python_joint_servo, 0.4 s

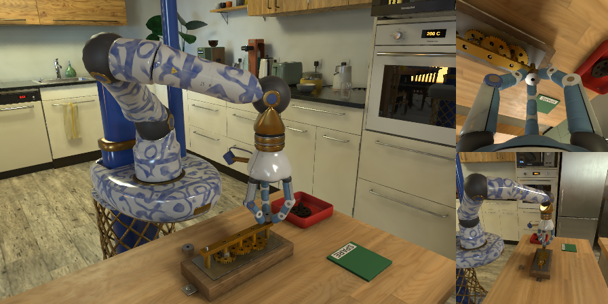R joints 51 54 80 105 -56 74 -37, 503 9 939, -1 -1 -100, 14 99 -1, 19, tips 0 -17 147, 17 10 146, -14 8 146. Torso joints 510. Base. Camera 932 -461 1288, -72 62 -31, 65 76 -2
arm.servo_j([0.892, 0.942, 1.396, 1.828, -0.981, 1.289, -0.638])
arm.gripper.move(0.019)
arm.move_thumb(0.000, -0.017, 0.147)
arm.move_index(0.017, 0.010, 0.146)
arm.move_middle(-0.014, 0.008, 0.146)
torso.move(0.510)
base.move(0.000, 0.000, 0.000)

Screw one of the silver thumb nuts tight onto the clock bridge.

arm.servo_j([0.848, 0.792, 1.241, 1.829, -0.821, 1.165, 0.214])
arm.gripper.move(0.005)
arm.move_thumb(0.000, -0.010, 0.143)
arm.move_index(0.007, 0.006, 0.141)
arm.move_middle(-0.006, 0.003, 0.142)
